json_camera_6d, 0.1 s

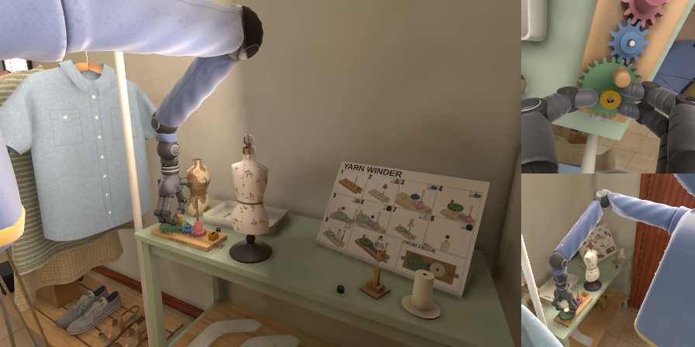R -319 172 1071, 1 97 23, -25 23 -94, 26, tips 0 -25 159, 15 23 160, -15 24 160. Base. Camera 469, -1 -97 -24
{"arm": {"position": [-0.319, 0.172, 1.071], "rotation": [0.969, 0.052, -0.244, -0.249, 0.227, -0.942], "gripper": 0.026, "thumb": [0.000, -0.025, 0.159], "index": [0.015, 0.023, 0.160], "middle": [-0.015, 0.024, 0.160]}, "base": [0.000, 0.000, 0.000]}

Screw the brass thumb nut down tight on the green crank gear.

{"arm": {"position": [-0.321, 0.171, 1.070], "rotation": [0.978, -0.051, 0.200, 0.207, 0.227, -0.952], "gripper": 0.026, "thumb": [0.000, -0.026, 0.159], "index": [0.015, 0.024, 0.160], "middle": [-0.015, 0.024, 0.160]}, "base": [0.000, 0.000, 0.000]}
